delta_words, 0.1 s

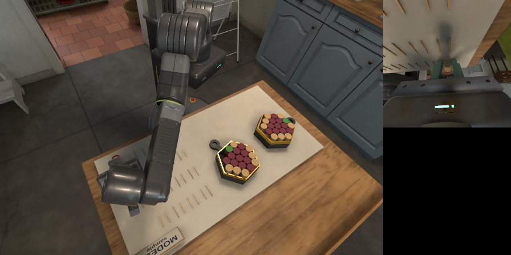R -195 602 241, -31 82 49, -85 0 -53, 22. Base. Camera 632, 4 83 56, 100 -4 0

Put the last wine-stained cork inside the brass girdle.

R up 13 near 1 tipnear 2 ccw 1 tipright 3 close 22 B500500500
